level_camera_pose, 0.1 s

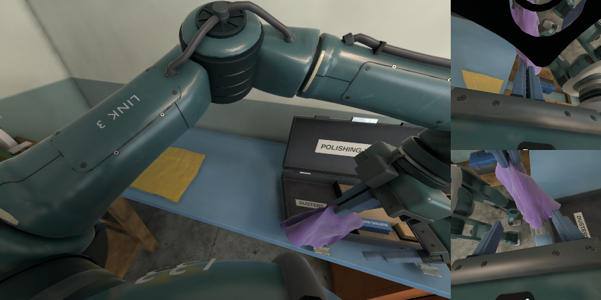R 280 345 143, -74 66 14, 18 0 98, 85. L 217 279 155, -33 94 6, -18 0 -98, 3. Base. Head 20 41. Camera 524, 0 66 75, 100 0 0
R570586286426566514518500598085 L554570289467594506482500402003 B500500500 E500500

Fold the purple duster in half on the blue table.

R571587286423562514518500598085 L554570289467594506482500402000 E499500
